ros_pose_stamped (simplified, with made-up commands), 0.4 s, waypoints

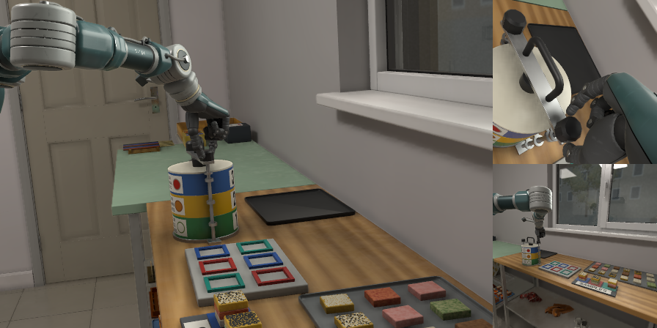R 374 -417 1050, 0 0 -100, 100 2 0, 19, tips 8 24 124, 23 70 125, 6 45 70, -10 41 62, -21 40 56. Base. Camera -594 -1382 1272, 74 65 -18, 65 -76 -7
pose: {position: {x: 0.3743, y: -0.4170, z: 1.0503}, orientation: {x: 0.699, y: 0.715, z: 0.001, w: 0.000}}
gripper: {position: 0.0189}
thumb: {thumb_x: 0.0075, thumb_y: 0.0238, thumb_z: 0.1240}
index: {index_x: 0.0227, index_y: 0.0705, index_z: 0.1250}
middle: {middle_x: 0.0061, middle_y: 0.0449, middle_z: 0.0702}
ring: {ring_x: -0.0102, ring_y: 0.0415, ring_z: 0.0622}
little: {little_x: -0.0215, little_y: 0.0404, little_z: 0.0563}
base: {forward: 0.0000, left: 0.0000, turn_left: 0.000}

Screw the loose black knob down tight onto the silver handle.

pose: {position: {x: 0.3744, y: -0.4172, z: 1.0502}, orientation: {x: 0.699, y: 0.715, z: 0.001, w: 0.000}}
gripper: {position: 0.0000}
thumb: {thumb_x: 0.0047, thumb_y: 0.0422, thumb_z: 0.1232}
index: {index_x: 0.0262, index_y: 0.0525, index_z: 0.1221}
middle: {middle_x: 0.0060, middle_y: 0.0449, middle_z: 0.0703}
ring: {ring_x: -0.0103, ring_y: 0.0414, ring_z: 0.0623}
little: {little_x: -0.0211, little_y: 0.0405, little_z: 0.0564}
base: {forward: 0.0000, left: 0.0001, turn_left: 0.000}
